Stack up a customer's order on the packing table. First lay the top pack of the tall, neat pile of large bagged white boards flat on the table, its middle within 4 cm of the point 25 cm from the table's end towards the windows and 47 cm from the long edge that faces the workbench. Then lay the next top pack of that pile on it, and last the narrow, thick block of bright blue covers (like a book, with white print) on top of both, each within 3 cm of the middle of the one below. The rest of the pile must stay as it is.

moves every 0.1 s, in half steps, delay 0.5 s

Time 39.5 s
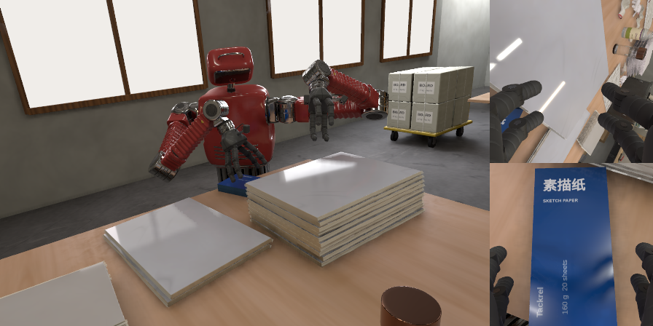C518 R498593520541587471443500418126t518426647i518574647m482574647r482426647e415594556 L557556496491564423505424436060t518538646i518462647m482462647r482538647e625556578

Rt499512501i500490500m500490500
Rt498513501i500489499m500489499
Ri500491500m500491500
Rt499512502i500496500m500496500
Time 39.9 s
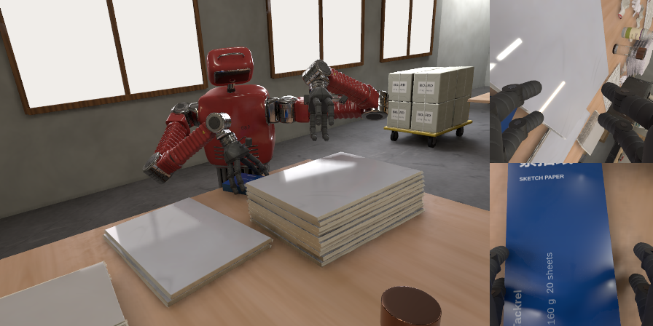C518 R499603520541587471442500418125t519429647i518570647m482570647r482422644e409595557 L557556496491564423505424436060t518538646i518462647m482462647r482538647e625556578

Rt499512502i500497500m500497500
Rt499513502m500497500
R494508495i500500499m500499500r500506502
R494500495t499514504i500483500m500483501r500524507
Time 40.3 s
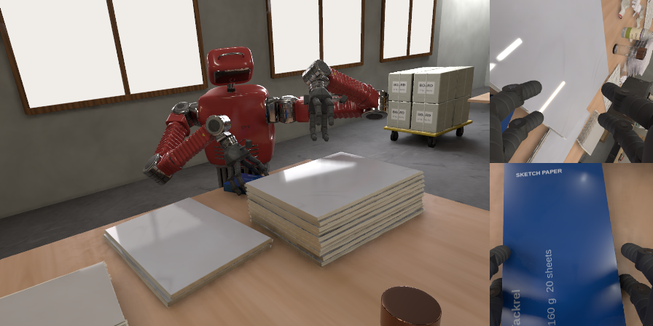C518 R500604520543586472442502418108t520432645i518557647m482558647r482422644e409597559 L557556496491564423505424436060t518538646i518462647m482462647r482538647e625556578

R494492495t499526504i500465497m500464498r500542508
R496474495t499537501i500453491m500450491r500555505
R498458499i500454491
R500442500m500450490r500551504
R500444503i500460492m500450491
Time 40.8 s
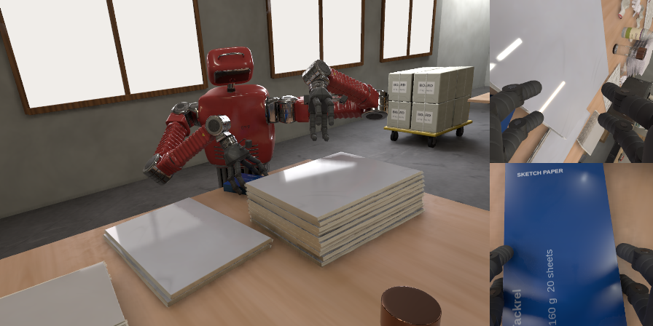C518 R499604520543586472443502418103t520435645i518553646m482555646r482424645e409597559 L557556496491564423505424436060t518538646i518462647m482462647r482538647e625556578

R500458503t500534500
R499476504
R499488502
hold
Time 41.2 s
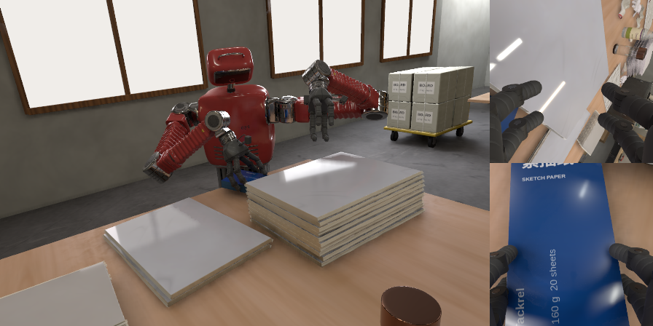C518 R499600519541587472442500418092t519438647i518547647m482555647r482429647e409594557 L557556496491564424505424436060t518538646i518462647m482462647r482538647e625556578

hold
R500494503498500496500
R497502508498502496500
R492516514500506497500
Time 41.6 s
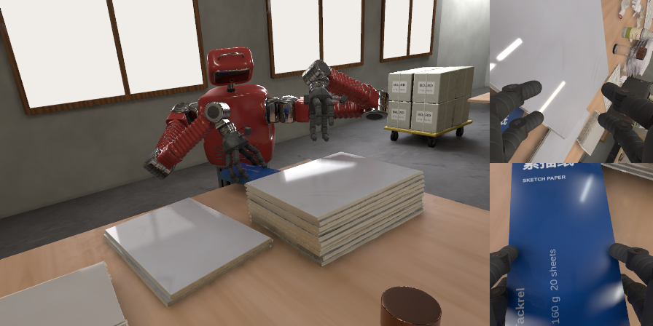C518 R499593519540587471442500418092t519438647i518547647m482555647r482429647e411590555 L557556496491564424505424436060t518538646i518462647m482462647r482538647e625556578

R488526519498510499500
R488530521498510499500
R491528518498510499500
R493526515500510497500i499460492r499548504
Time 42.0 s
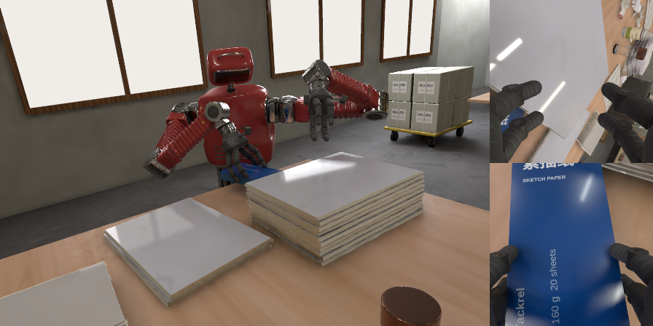C518 R499593519541587471442500418092t519438647i518547647m482555647r482429647e411590555 L557556496491564424505424436060t518538646i518462647m482462647r482538647e625556578

R495522509500508500500t500517501i500479498m500473499r500524505
R496514505t499500500i500500501m500499500r500501500
Rt500499500i500501500m500501500r500499500
hold
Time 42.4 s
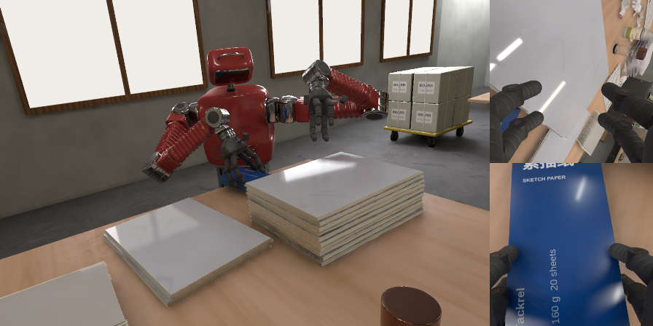C518 R497600523539587468437500422092t519438647i518547647m482555647r482429647e409595557 L557556496491564424505424436060t518538646i518462647m482462647r482538647e625556578

Rt500499500i500502500m500500501r500500501
Rt500498500i500503500m500501500
Rt499494500i500508500m500505500
Rt499491499i500517499m500509499
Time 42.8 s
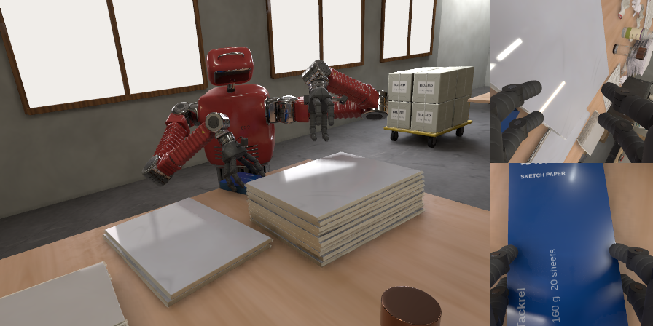C518 R496603524539586465434500425093t519438647i518547647m482557647r482428646e407598560 L557556496491564423505424436060t518538646i518462647m482462647r482538647e625556578

Rt499488498i500527498m500512499
Rt499491499i500529497m500512500
Rt499492499i500515499m500508500
Rt500499501i500502501
Rt500503501
hold
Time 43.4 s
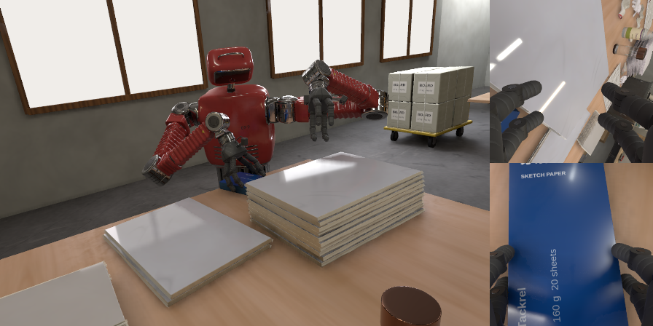C518 R496603524538586466434500425103t519433647i518552647m482562647r482426646e407598559 L557556496491564424505424436060t518538646i518462647m482462647r482538647e625556578

R508494499500496500500
R525490494500490500500i500499500
R538488487500490500500e525480484
R542492479502494501500r500499500
